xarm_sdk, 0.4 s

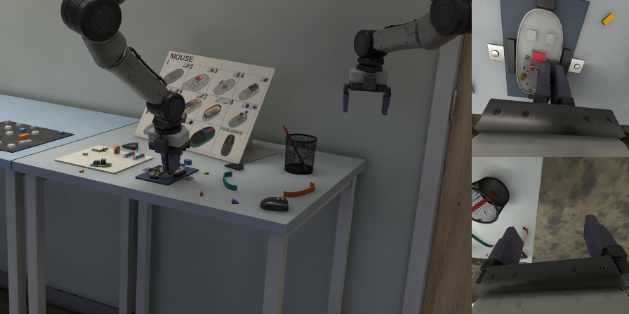R 54 -265 197, 0 0 -100, -43 -90 0, 94. L 146 242 34, 16 -17 -97, -74 -68 0, 6. Base. Camera -1479 734 542, 89 -37 -27, -36 -93 6
right.set_servo_cartesian([54.5, -265.0, 197.2, 179.7, 0.0, -25.7])
right.set_gripper_position(850)
left.set_servo_cartesian([146.1, 242.3, 33.6, 179.9, -13.4, -47.3])
left.set_gripper_position(58)
base.move(0.0, 0.0, 0.0)

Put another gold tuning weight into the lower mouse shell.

right.set_servo_cartesian([54.4, -264.9, 197.2, 179.7, 0.0, -25.7])
left.set_servo_cartesian([145.6, 242.7, 31.2, 179.9, -13.4, -47.3])
left.set_gripper_position(148)
base.move(-0.1, 0.0, 0.0)
